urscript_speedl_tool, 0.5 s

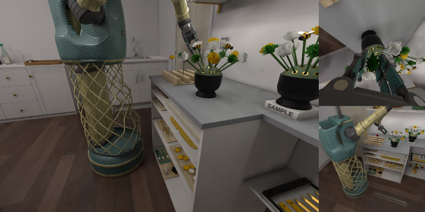R 211 26 927, 20 67 -72, 88 -45 -18, 32. Base. Camera 1146, 0 40 92, 100 1 0

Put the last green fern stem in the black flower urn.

speedl(in_tool([-0.005, 0.002, 0.048, -0.01, -0.01, 0.00]), a=5)
rq_move(186)
set_base([0.000, 0.000, 0.000])
